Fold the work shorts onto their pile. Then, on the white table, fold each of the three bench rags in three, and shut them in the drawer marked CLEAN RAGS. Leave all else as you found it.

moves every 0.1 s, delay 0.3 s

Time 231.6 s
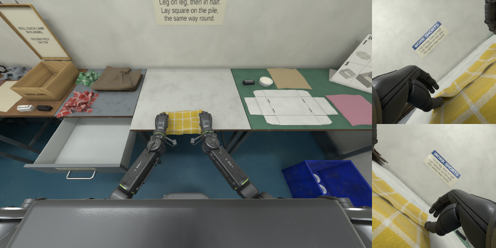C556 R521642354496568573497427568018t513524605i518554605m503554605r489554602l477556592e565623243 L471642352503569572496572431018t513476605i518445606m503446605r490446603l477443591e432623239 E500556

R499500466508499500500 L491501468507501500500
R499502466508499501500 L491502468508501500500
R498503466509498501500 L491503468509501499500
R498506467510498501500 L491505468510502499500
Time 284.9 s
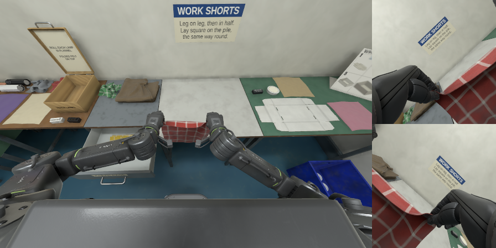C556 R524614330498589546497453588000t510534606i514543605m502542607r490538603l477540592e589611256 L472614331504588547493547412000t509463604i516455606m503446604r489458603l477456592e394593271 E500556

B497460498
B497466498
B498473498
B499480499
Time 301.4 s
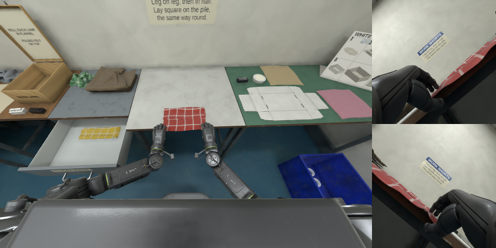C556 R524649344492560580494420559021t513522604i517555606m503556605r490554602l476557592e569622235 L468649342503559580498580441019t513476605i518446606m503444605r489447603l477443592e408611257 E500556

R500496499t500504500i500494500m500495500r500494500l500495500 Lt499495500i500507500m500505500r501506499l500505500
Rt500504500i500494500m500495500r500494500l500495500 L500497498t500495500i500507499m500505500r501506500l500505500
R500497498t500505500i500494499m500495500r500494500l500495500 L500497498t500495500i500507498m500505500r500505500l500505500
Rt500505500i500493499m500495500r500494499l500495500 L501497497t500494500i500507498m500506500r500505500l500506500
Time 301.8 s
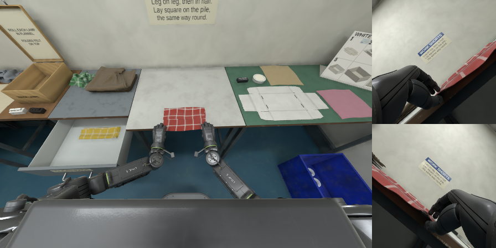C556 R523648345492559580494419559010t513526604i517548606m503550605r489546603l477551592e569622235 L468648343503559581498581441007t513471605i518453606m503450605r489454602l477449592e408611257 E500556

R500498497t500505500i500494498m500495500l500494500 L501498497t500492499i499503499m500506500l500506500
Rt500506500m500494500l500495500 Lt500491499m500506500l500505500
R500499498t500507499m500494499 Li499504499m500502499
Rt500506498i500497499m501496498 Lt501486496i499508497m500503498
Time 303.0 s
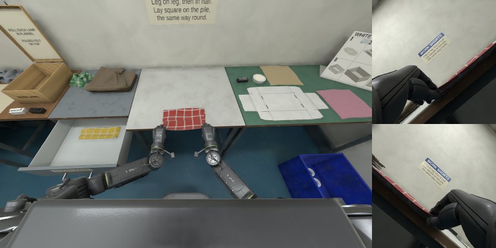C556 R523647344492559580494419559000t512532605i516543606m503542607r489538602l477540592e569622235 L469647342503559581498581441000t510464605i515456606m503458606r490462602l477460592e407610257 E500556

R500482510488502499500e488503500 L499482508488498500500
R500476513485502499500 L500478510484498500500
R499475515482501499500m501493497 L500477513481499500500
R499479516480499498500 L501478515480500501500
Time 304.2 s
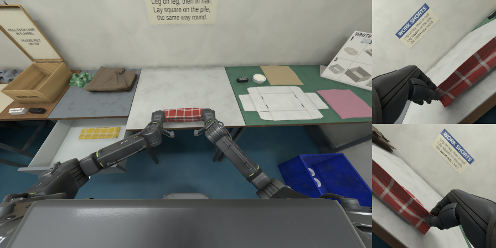C556 R523636355497591542493458591000t513532605i516543606m504541606r489538602l477540592e575617258 L468636353501591542499542409000t510464605i515456606m503459606r490462602l477460592e404601271 E500556

R500499519479499498500 L500500519479500500500
R500502519479500498500 L500502518479500500500
R500504519479500498500 L500504518478500500500
R499505519479500498500 L501505518478500500500
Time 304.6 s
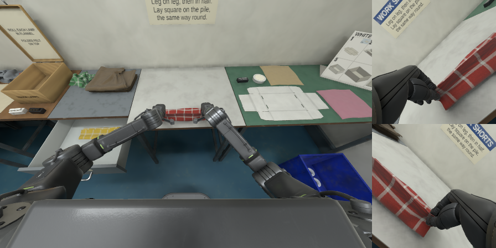C556 R523636361499598519492481598000t513532605i516543606m504541606r489538602l477540592e572612271 L468636358500598519499519402000t510464605i515456606m503458606r490462602l477460592e407597280 E500556

R500506518479500498500 L500506518479500500500
R499508517479500498500e482472538 L500507518479500500500
R499510517479500498500e483467539 L500510517479500500500
R500512516479500498500e482464538 L501511516480501500500
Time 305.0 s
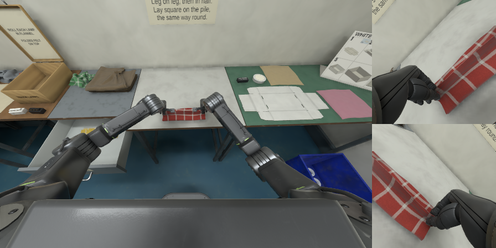C556 R523638366501600495491505600000t513532605i516543606m504541606r489538602l477540592e566606283 L468638364500600495499495400000t510464605i515456606m503458606r490462602l477460592e414593289 E500556

R501510513483500499500e482467532 L501511513483501500500
R502508509487500499500e484473524 L501509509487500500500
R501504505 L500505504492500500500
L500502501
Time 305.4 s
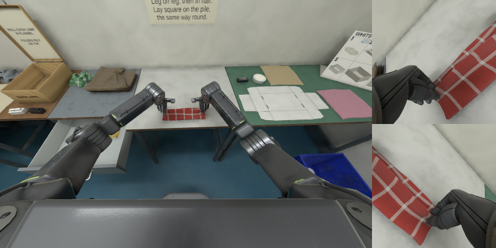C556 R523642371503596473491528596000t513532605i516543606m504541606r489538602l477540592e561596294 L468641368500596473498473404000t510464605i515456606m503458606r490462602l477460592e423589296 E500556

R500500500499501500500
hold
hold
R501499499500500500500 L500499499
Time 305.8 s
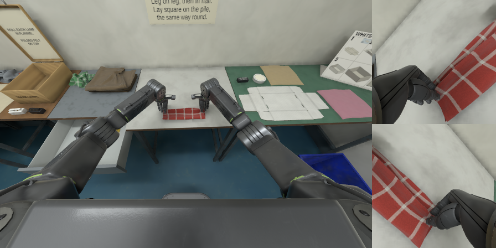C556 R523643372503594466492534594000t513532605i516543606m504541606r489538602l477540592e558592297 L468643370500594466498466406000t510464605i515456606m503458606r490462602l477460592e427587298 E500556

Rr500501501 Lr500499500
R500498499t500507497i501499500m499504500r499510502l497508502 L500498500t503492497i502506498m500496499r498490502l497492502e502495504
R500497500t500486500i502519502m499518501r498522503l496523503e500494504 L500497500500499501500t502516501i503484502m500481501r498474503l497478502e501493505
R500496500t500471499i501529500m500533500r498534500l499531500e501492505 L500496501t503530500i502472500m500465500r499466501l500468500e501491506
R500495501500501500500t500469499i501528499m501527499r501529499l502526498e502492506 L500496502t503535498i501472499m500472499r500473498l502471497e502492506
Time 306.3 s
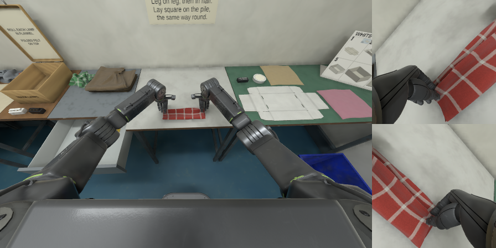C556 R523643372503594466492534594000t513532605i516543606m503542606r489540603l476542592e558592298 L469643370500594466498466406000t510464605i516455606m503457606r489460603l476458593e427587299 E500556

R500495501t500480499i500518498r502517498e501492506 L500496502500499500500t501523498i500480498r502485497e503493505
R500496501i500510498m500508499r502508498l502508498e500492506 L500496502t500510498m500495498r502493498l502493497
R500497501500501500500i500504499r501503499l502505498e500492505 L500496502500499500500
R500497501e499493505
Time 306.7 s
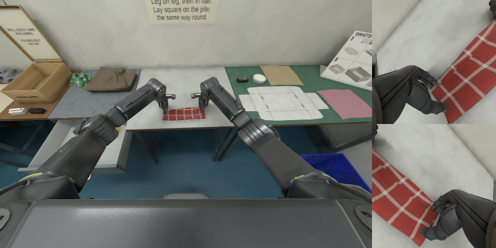C556 R523642373503594466493534594055t513504605i518572606m504572606r489574603l475573593e559590299 L469642370499594466499466406057t513496605i518427606m503426606r488426603l476425592e427585300 E500556

R500497501500501500500e499492505 L501498501500499500500
R500498501e499492505 L501498501l499497499
R500498501500501500500e498493505 L501498502500499500500
R499498502500502500500l499503499e498492505 L501498502500499500500
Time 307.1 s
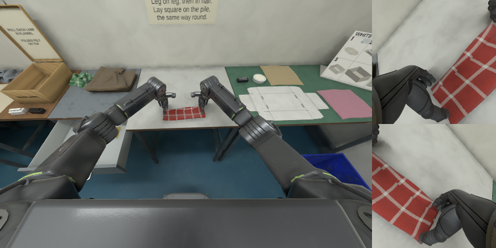C556 R523641374503594466494534594061t513502604i518576605m503576606r490577602l478575592e560588300 L469641371500594466500466406062t513498604i518423606m503424605r490423602l478425592e427584301 E500556

R499498502e497492505 L502498502500499500500
R499498502e497492505 L502498502500499500500
R499498502e496492505 L502498502500499500500
R498498502500501500500e495491505 L502498503
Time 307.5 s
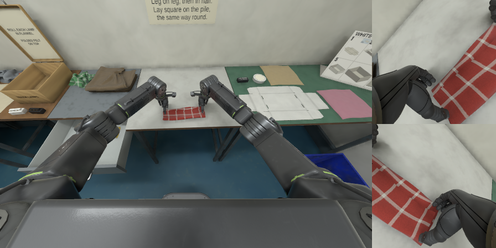C556 R523641374502594466495534594061t513502604i518576605m503576606r490577602l477576591e560586301 L469641372500594466501466406062t513498604i518423606m503424605r490423602l477423591e429583301 E500556

R498499502e495491504 L502498503500499500500
R498499502500501500500e495492504 L502499502
L502499501500499500500
hold
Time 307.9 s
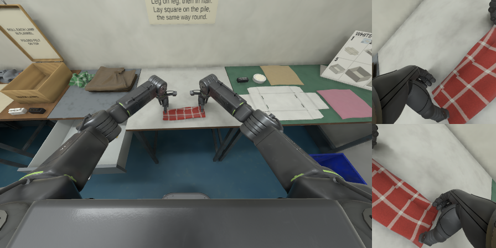C556 R522641375502594465496535594061t513502604i518576605m503576606r490577602l477577591e559583303 L470641374501594466502466406062t513498604i518423606m503424605r490423602l477423591e430583302 E500556

hold
hold
hold
hold
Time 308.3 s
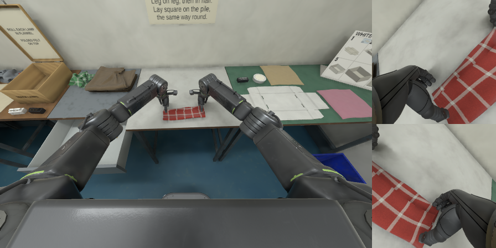C556 R522641376502594465496535594061t513502604i518576605m503576606r490577602l477577591e559582303 L470640374501594465503465406062t513498604i518423606m503424605r490423602l477423591e431582302 E500556

hold
R500498498
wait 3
R499496500500501501500 L501499498501500500500
R498493501501501501500 L502499498
R496494505e492490505 L503500498502500500500
R495496509e485486507 L503500498502499500500
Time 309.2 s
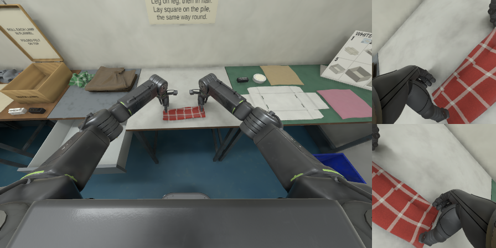C556 R522640376501594465497535594061t513502604i518576605m503576606r490577602l477577591e559582303 L470640374501594466503466406062t513498604i518423606m503424605r490423602l477423591e431582302 E500556

R495499511502500500500 L504501498502499500500
R495501511 L505501498502500500500
R494505507502500500500 L506502497502500500500
R495507502502500500500 L506502497
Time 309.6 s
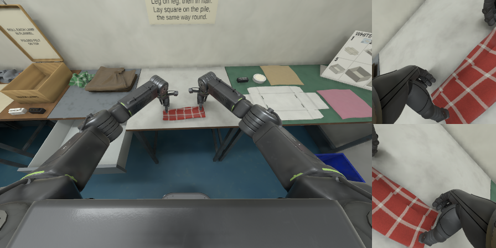C556 R520639379501594466497534594061t513502604i518576605m503576606r490577602l477577591e556579305 L471641374501595467504467406062t513498604i518423606m503424605r490423602l477423591e431583302 E500556

R496509498502500500500 L505504497
R497509496502500500500 L505504497
R498507493 L504504497
R498504490 L503504496
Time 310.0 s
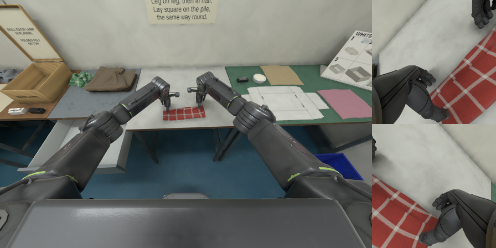C556 R519641381501595468497532595061t513502604i518576605m503576606r490577602l477577591e552578305 L473642373501595469504469405062t513498604i518423606m503424605r490423602l477423591e431584301 E500556

R499502486 L502502494
R500500484 L501501492
R501499482 L500500489
R501500482501500500500 L501500487
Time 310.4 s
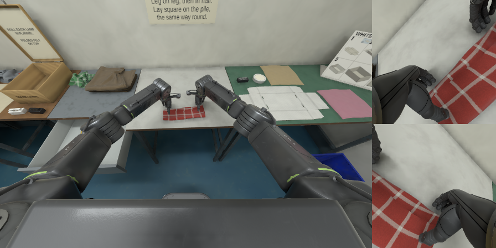C556 R518643379501595469497531595061t513502604i518576605m503576606r490577602l477577591e554581304 L474643373501595469504469405062t513498604i518423606m503424605r490423602l477423591e432585301 E500556

R501499482 L501500486501500500500
R501500481501500500500 L500499485
R501500481501500500500 L500499484502500500500e488502495
R501500480 L501499483e487500495
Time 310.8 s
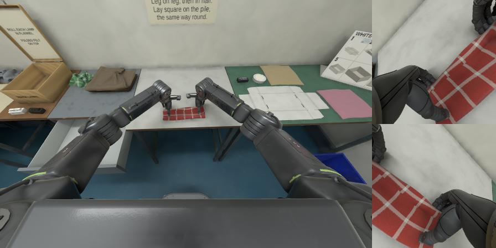C556 R518643374501595470497530595061t513502604i518576605m503576606r490577602l477577591e561584302 L474643369501595469504469405062t513498604i518423606m503424605r490423602l477423591e429586300 E500556

R501500480501500500500 L501499482e486498496
R501499480501500500500 L501500481501500500500e486498496
R501499479501500501500 L501500481501500500500e485496497
R501499479501500501500e517501494 L501500480502500500500e484493498
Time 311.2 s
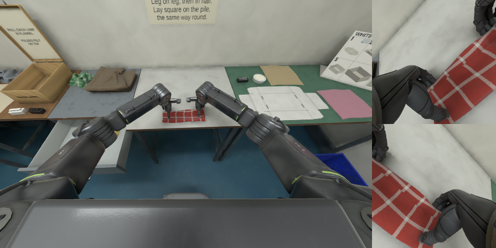C556 R518644368501596471497529596061t513502604i518576605m503576606r490577602l477577591e567587299 L474644365501596471504471404062t513498604i518423606m503424605r490423602l477423591e424587298 E500556

R501499478501500500500e519496497 L501500479e484491499
R501500477501500500500e519492499 L500500477e484490499
R501500477501500500500e518491499 L500500476501500500500e485493497
R501500477501500500500e516494497 L501500476e487493497
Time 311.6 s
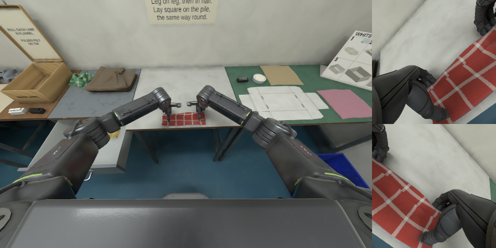C556 R518644362500596473497527596061t513502604i518576605m503576606r490577602l477577591e573588297 L475644359501596473504473404062t513498604i518423606m503424605r490423602l477423591e419585297 E500556

R500500483 L501500482e491495498
hold
L500499495
hold
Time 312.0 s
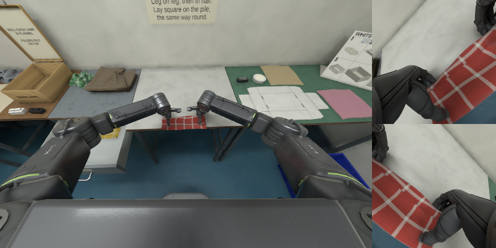C556 R518644355501597474497526597061t513502604i518576605m503576606r490577602l477577591e578586296 L475644352501597474504474403062t513498604i518423606m503424605r490423602l477423591e414583296 E500556

hold
L500499499
R501498499t500503500i500497500m500497500r500497500l500497501 L500498499501500500500t500495500i500502499m500503500r500503500l500503501
R500494499502500500500t500509500i500492500m500492500r500492500l500495501 L500494500503500500500t500493500i500507499m500509500r500509500l500505501
R500489498505500500500t500502500i500499500m500500499r500494500 L499489500505500500500i500511500m500510500r500510500l500505500
